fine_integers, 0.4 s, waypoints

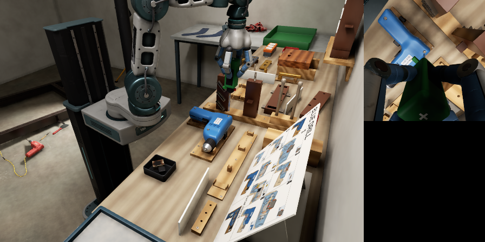R 410 251 267, -1 0 -100, 99 11 -1, 34, tips 0 -27 156, 26 0 156, 0 26 157, -27 0 156. Base. Camera 802 -538 624, -53 65 -55, 79 61 -3
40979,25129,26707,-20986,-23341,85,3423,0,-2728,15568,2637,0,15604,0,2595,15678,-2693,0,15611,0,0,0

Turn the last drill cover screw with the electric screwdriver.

40930,25171,24238,-20993,-23337,75,1919,0,1054,13080,-2527,0,11108,0,-2751,10858,2565,0,11016,10,0,-3
